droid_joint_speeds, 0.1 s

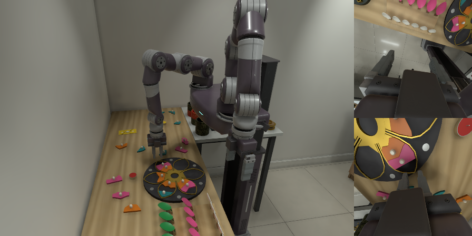R joints -28 74 -10 120 -2 -5 -54, 343 -36 865, 0 0 -100, 100 -10 0, 26. L joints 70 -10 43 122 0 25 -70, 141 408 1097, 0 0 -100, 0 -100 0, 94. Torso joints 859. Base. Camera 484 931 1574, -22 -87 -45, -97 25 0

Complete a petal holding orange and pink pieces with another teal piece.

[0.72, -0.03, 0.04, -0.11, -0.14, 0.10, 1.29, 0.73, 0.01, 0.01, 0.00, -0.01, 0.01, 0.00, -0.02, 0.00, 0.000, 0.000, 0.000, 0.00]
